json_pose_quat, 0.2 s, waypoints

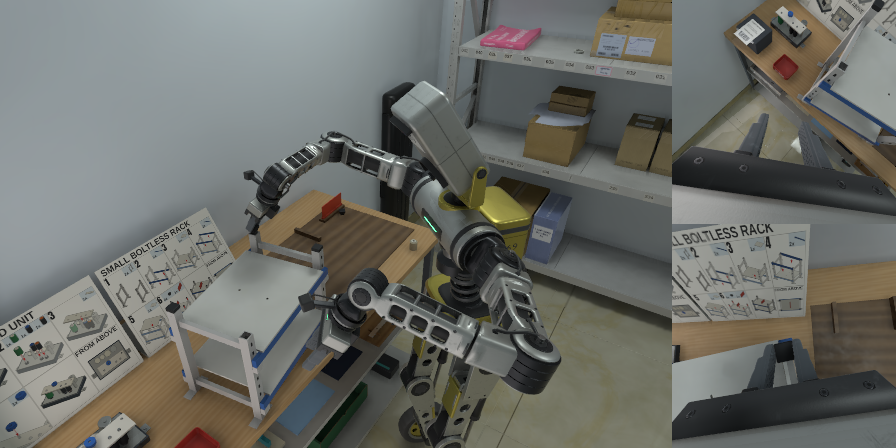R 540 -304 1131, 38 -32 -87, -65 -76 0, 25. L 490 281 1183, 51 -18 -84, -34 -94 0, 43. Base. Camera 594 955 1943, -20 -81 -55, -97 26 -3
{"right": {"position": [0.540, -0.304, 1.131], "rotation": [0.089, 0.906, -0.336, 0.243], "gripper": 0.025}, "left": {"position": [0.490, 0.281, 1.183], "rotation": [0.048, 0.945, -0.166, 0.279], "gripper": 0.043}, "base": [0.000, 0.000, 0.000]}

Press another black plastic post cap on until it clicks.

{"right": {"position": [0.539, -0.304, 1.123], "rotation": [0.089, 0.906, -0.336, 0.244], "gripper": 0.000}, "left": {"position": [0.491, 0.281, 1.183]}}
